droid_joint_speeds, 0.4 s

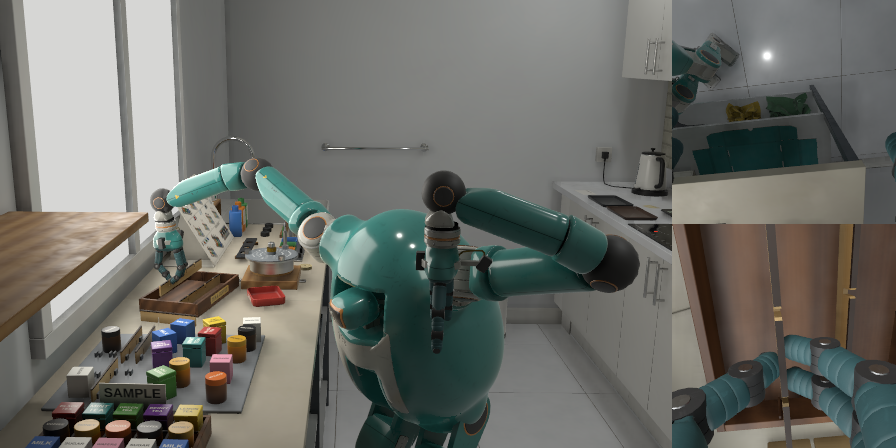R joints 62 120 -85 67 -49 73 9, 231 -746 82, -6 4 -100, -59 80 7, 0, tips 0 -9 144, 12 6 146, -12 6 146. L joints 126 117 -71 129 -53 110 88, 267 359 272, -1 0 -100, 76 65 0, 126, tips 0 75 145, 12 -74 147, -12 -74 147. Torso joints 441. Base. Camera 1132 1156 722, -61 -76 -23, -78 62 0

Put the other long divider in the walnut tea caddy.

[-0.01, -0.01, -0.01, 0.00, 0.01, -0.02, 0.00, 1.00, 0.000, 0.000, 0.000, 0.000, 0.000, 0.000, 0.000, 0.000, 0.000, 0.00, 0.00, 0.00, 0.00, 0.00, 0.00, 0.00, 0.00, 0.000, 0.000, 0.000, 0.000, 0.000, 0.000, 0.000, 0.000, 0.000, 0.000, 0.000, 0.000, 0.000]
